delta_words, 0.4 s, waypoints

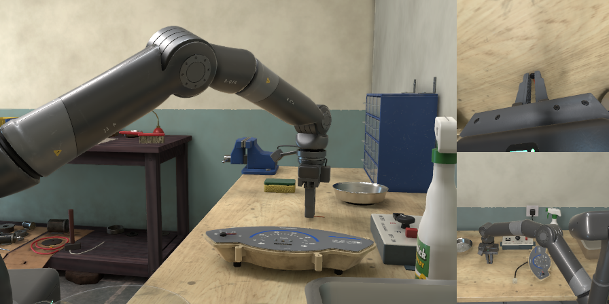R 196 288 1027, -1 100 1, 30 -1 96, 10. Camera 307, 0 14 99, 100 1 0

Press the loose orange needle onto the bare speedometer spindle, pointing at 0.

R left 6 up 60 near 19 cw 23 close 10
